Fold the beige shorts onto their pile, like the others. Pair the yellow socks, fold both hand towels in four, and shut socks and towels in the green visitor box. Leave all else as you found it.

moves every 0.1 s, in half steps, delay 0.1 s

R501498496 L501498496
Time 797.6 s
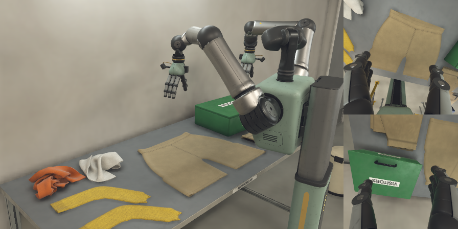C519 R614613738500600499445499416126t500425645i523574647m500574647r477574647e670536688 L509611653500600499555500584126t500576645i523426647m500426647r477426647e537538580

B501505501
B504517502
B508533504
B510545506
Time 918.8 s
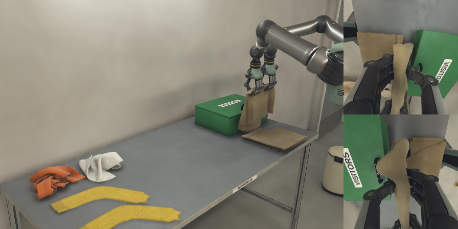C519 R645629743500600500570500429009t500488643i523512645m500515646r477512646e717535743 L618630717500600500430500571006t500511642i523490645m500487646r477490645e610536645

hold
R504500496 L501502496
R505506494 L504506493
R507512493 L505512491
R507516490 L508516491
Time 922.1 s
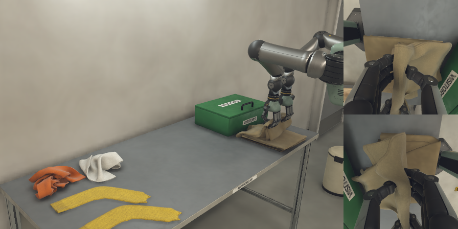C519 R669671720500600500571500429009t500488643i523512645m500515646r477512645e722559751 L642671693500600500430500571007t500511643i523491645m500486646r477491646e603560646

R519524480 L518524478m500508497
R519524480 L516524480
R518522481500502500500 L516522480
R515522481e491514497 L516520480
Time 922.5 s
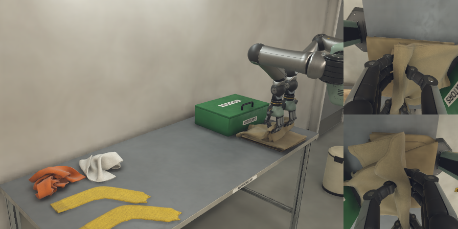C519 R673677716500600500570500429009t500488643i523511645m500515646r477512645e722563752 L646677689500600500430500571007t500511643i523491645m500486646r477491646e603564646

R514518483 L515518484
R512516484 L512518484
R511512488 L509512487
R510510490 L508510488
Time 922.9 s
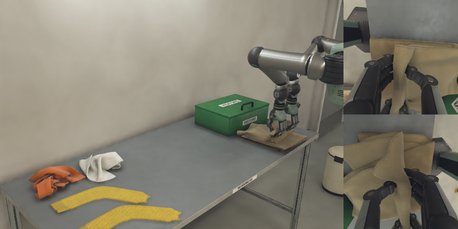C519 R675681713500600500570500429009t500488643i523511645m500515646r477512645e721565751 L649681687500600500430500571007t500511643i523491645m500486646r477491646e604567647

R505506491 L507508490
R504504493
L501500496
hold
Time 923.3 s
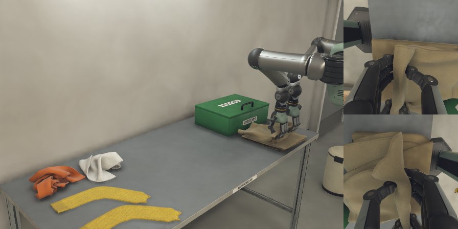C519 R677682712500600500570500429009t500488643i523511645m500515646r477512645e721566751 L650683685500600500430500571007t500511643i523491645m500486646r477491646e604568647

hold
R501498496503500503500 L503500494503500503500
R503498494506500505500 L504500493506500505500
R507500490509500505500 L507498490509500505500
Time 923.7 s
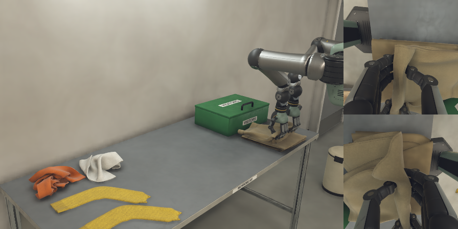C519 R677682711498600502570503429009t500488643i523511645m500515646r477512645e721566752 L650683685498600502430497571007t500511643i523491645m500486646r477491646e604568647

R508500488510500507500e501516501 L508498488510500507500e506492505
R511500486510500510500e509520503 L509500487509500508500e512496511
R511500486510500510500e506520503 L511500486509500511500
R511500486510500510500e501520499 L509500484510500510500
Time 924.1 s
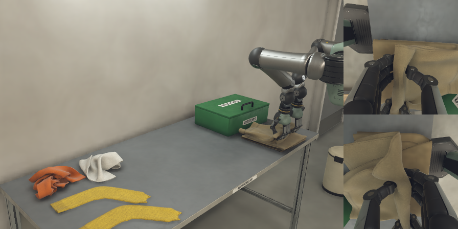C519 R679683709492599509570512429009t500488643i523511645m500515646r477512645e722570752 L652683683492599509430488571007t500511643i523491645m500486646r477491646e606568649

R511500486510500510500e496514496 L509500484510500510500
R511500486510500510500 L509500484510500510500
R508498486509500508500 L508500486509500508500
R507498490507500507500 L507500490507500507500
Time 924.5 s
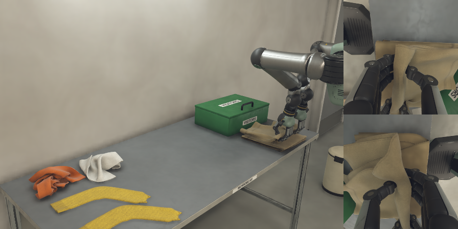C519 R680683707485598516568522430009t500488643i523511645m500515646r477512645e720572751 L653683681485598516432478570007t500511643i523491645m500486646r477491646e609568652

R504498493509500505500 L504498493507500507500
hold
R501498496501500501500
hold
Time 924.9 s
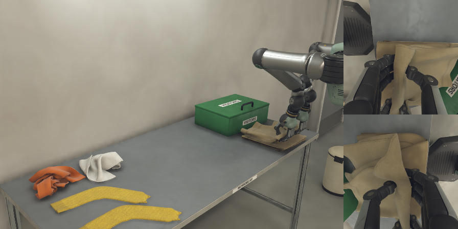C519 R681683706482597519568526431009t500488643i523511645m500515646r477512645e719573750 L654683680482597519432474569007t500511643i523491645m500487646r477491646e610569653

hold
R501500496 L503500497
R503500494 L504500496m500508498
R504500493t500507497i500497499m500494498r500497499 L504500493t500494498i500502500m500506499r500502499
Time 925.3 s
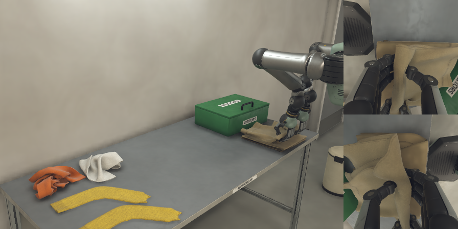C519 R681683706482597519568526431009t500488643i523511645m500515646r477512645e719573750 L654684680482597519432474569007t500511643i523491645m500486646r477491646e611569653

R507502493t500499500i500502500m500498499r500501500 L505500491t500501501i500497501m500502500r500498501
R508502491t500494501i500506501m500502500r500505501 L507502490t500507502i500492501m500497500r500493501
R510502490t500494501i500505501e507514501 L510502490t500505502i500495501m500499500r500495501
R507500490t500491501i500508501m500505500r500508501e509516503 L510502490500498500500t500508501i500493500m500495499r500493500
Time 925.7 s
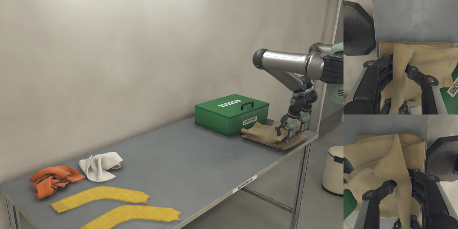C519 R682684705482597519568526431015t500483644i523516646m500516646r477515646e719575750 L655684679482597519432474569013t500515645i523486646m500485647r477486647e612570654

R507500490t500494502i500503501r500504501 L507500490t500505501i500498500m500498500r500498500
R507500490t500492501i500505500m500505500r500505500 L507500490t500507500i500496500m500496500r500496500
R505500491t500497500i500502500m500502500r500502500 L507500490i500499500m500499500r500498500
R505500491t500496500i500505500m500504500r500505500 L508502491t500507500i500495500m500496500r500495500
